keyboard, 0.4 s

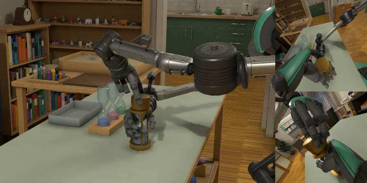R 31 398 1147, 40 24 -88, -91 -2 -42, 23, tips 15 29 123, 21 86 127, 4 49 125, -13 66 121, -28 70 109. L 11 318 1177, 38 92 -1, 0 -1 -100, 56, tips 15 -15 124, 24 -87 126, 7 -86 125, -10 -40 66, -22 -39 59. Base. Camera 477, 0 24 97, 100 -1 0

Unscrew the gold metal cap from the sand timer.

R> a1 s1 e2 x15 middle 0 -1 -1 L> f1 s1 q24 j1 x21 thumb 1 -17 -2 index -1 9 0 middle -1 9 -1 ring 0 0 -2 little 1 0 -2
